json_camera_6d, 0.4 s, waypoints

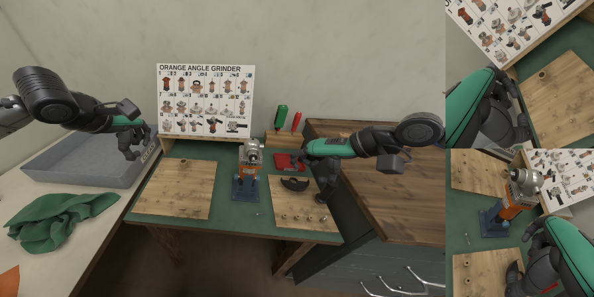R 242 72 429, -3 75 66, -74 -46 49, 35, tips 16 12 113, 16 81 114, 7 44 75, -10 40 66, -21 39 59. L -225 9 419, 0 77 64, -9 64 -76, 15, tips 17 -26 106, 17 -69 107, 6 -44 74, -10 -40 66, -21 -39 59. Base. Head 0 31. Camera 517, 0 -77 -64
{"right": {"position": [0.242, 0.072, 0.429], "rotation": [-0.672, 0.470, -0.572, -0.739, -0.460, 0.491], "gripper": 0.035, "thumb": [0.016, 0.012, 0.113], "index": [0.016, 0.081, 0.114], "middle": [0.007, 0.044, 0.075], "ring": [-0.010, 0.040, 0.066], "little": [-0.021, 0.039, 0.059]}, "left": {"position": [-0.225, 0.009, 0.419], "rotation": [0.995, 0.058, -0.075, -0.095, 0.637, -0.765], "gripper": 0.015, "thumb": [0.017, -0.026, 0.106], "index": [0.017, -0.069, 0.107], "middle": [0.006, -0.044, 0.074], "ring": [-0.010, -0.040, 0.066], "little": [-0.021, -0.039, 0.059]}, "base": [0.000, 0.000, 0.000], "head": [0.000, 0.549]}

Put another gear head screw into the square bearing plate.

{"right": {"position": [0.224, 0.111, 0.445], "rotation": [-0.783, 0.397, -0.479, -0.621, -0.525, 0.582], "gripper": 0.011, "thumb": [0.018, 0.029, 0.106], "index": [0.017, 0.062, 0.108], "middle": [0.007, 0.043, 0.075], "ring": [-0.010, 0.041, 0.065], "little": [-0.022, 0.039, 0.059]}, "left": {"position": [-0.225, 0.009, 0.419], "rotation": [0.995, 0.058, -0.075, -0.095, 0.638, -0.764], "gripper": 0.016, "thumb": [0.017, -0.025, 0.106], "index": [0.017, -0.069, 0.107], "middle": [0.006, -0.044, 0.074], "ring": [-0.010, -0.040, 0.066], "little": [-0.021, -0.039, 0.059]}, "base": [0.000, 0.000, 0.000], "head": [0.001, 0.549]}
